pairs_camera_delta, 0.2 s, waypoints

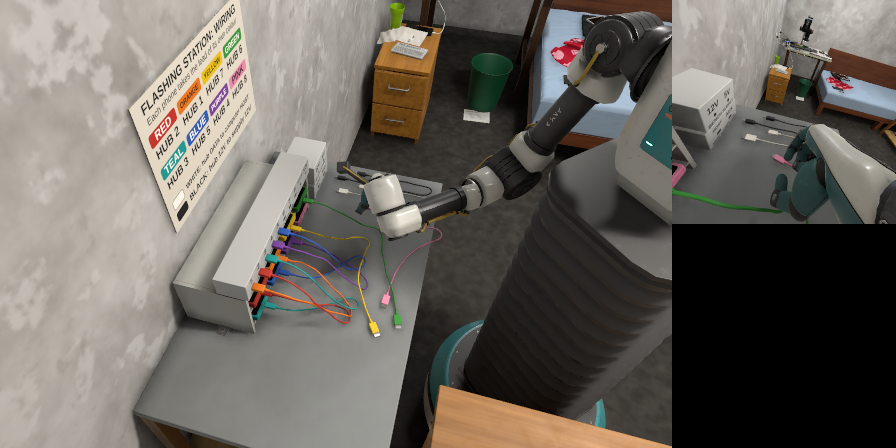R 70 -53 1232, -33 47 82, 45 -69 57, 11, tips 17 29 107, 17 65 108, 6 43 74, -10 40 66, -22 39 60. Base. Camera 1768, 0 -65 -76

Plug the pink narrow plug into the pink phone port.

position x=+51 y=+6 z=+34 rotation rx=+1.3 ry=+1.2 rz=+7.0 grip=+1 thumb thumb_x=+0 thumb_y=+0 thumb_z=+0 index index_x=+0 index_y=+0 index_z=+0 middle middle_x=+0 middle_y=+0 middle_z=-1 ring ring_x=+0 ring_y=+0 ring_z=+0 little little_x=+0 little_y=+0 little_z=-1 | base forward=+0 left=+0 turn_left=+0.0
